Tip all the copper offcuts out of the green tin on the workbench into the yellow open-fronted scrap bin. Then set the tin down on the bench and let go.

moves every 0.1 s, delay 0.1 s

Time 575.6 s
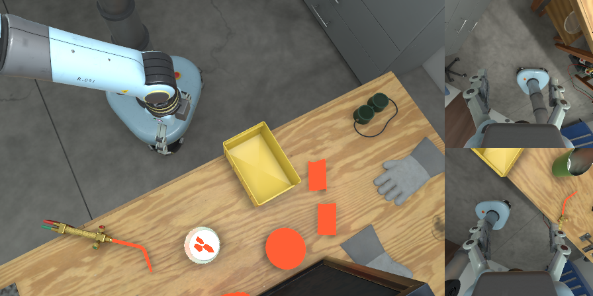C574 R474688313500600500469500405104e413580309 L582703447501600500468500405104e510673471

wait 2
R500501497499500499500
R502502492499500498500
R504504487498501496500 L499499500
R505506482497501494500
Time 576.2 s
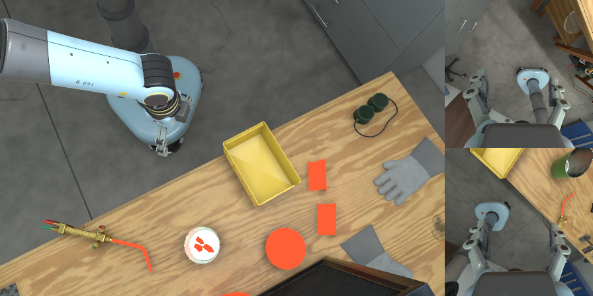C574 R474688312501600500469500405104e412581308 L582704447501600500468500405104e510673471

R506508477496502492500
R506510472495503491500
R507513468494503489500
R508515465493504488500
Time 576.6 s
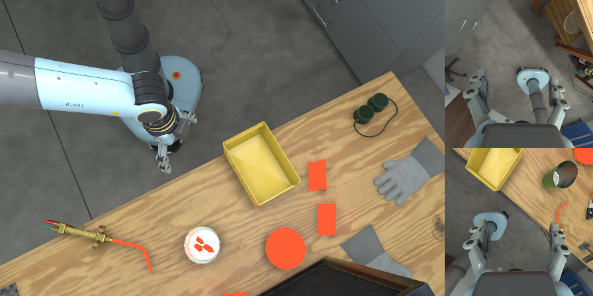C574 R477691303511599495467498406104e405589302 L582703447501600500469500405104e510674471

R508517463492506487500
R507518461492507486500
R506521460491508485500
R504523460491509485500
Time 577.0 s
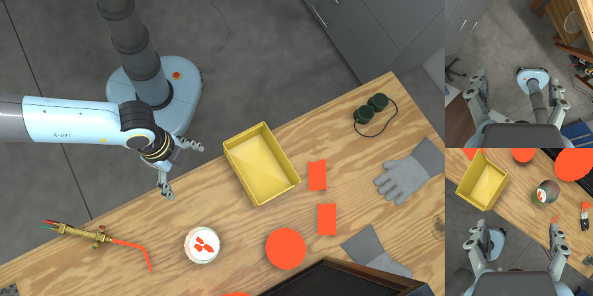C574 R480699287529594482458496409104e394607296 L582703447501600500469500405104e510674471

R503525462490510485500
R501527465490511485500e473566505
R499529470490512485500
R497529474491513486500
